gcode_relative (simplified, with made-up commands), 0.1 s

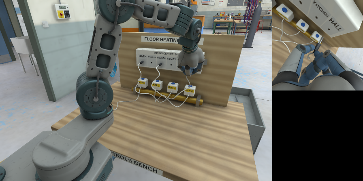R 622 -297 239, 54 -11 -84, -20 -98 0, 4, tips 0 -26 163, -22 0 96, 0 -4 153, 16 0 127. Base. Camera -157 -320 516, 83 34 -45, 37 -93 -3

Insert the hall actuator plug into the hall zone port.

G91 G1 X4.3 Y-0.2 Z0.2 A0.0 B0.0 C0.0 S0.0
